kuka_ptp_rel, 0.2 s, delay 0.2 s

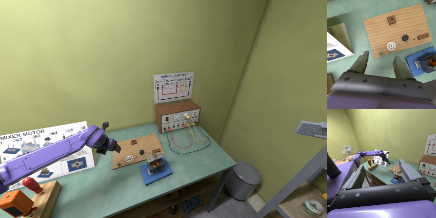R joints 141 101 82 128 146 69 -58, 322 -211 1365, 20 98 -7, 98 -20 1, 94. L joints 102 87 79 120 46 85 17, 503 395 1003, 45 10 -89, 9 -99 -7, 69. Torso joints 770. Base. Camera 138 20 1511, 85 19 -50, 22 -98 0

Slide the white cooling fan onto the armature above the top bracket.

L: PTP_REL {A1 -3.11, A2 -4.24, A3 -2.35, A4 -0.37, A5 -12.86, A6 -1.25, A7 14.63}
